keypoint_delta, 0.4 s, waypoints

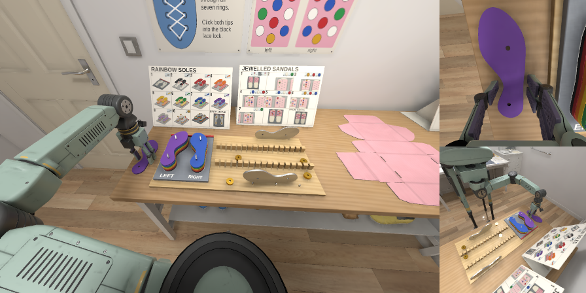R -323 479 414, 0 100 0, 99 0 -15, 55. Base. Head 3 45. Camera 497, 0 71 71, 100 0 0

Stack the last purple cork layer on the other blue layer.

R500500500550501492449501507 B500500500
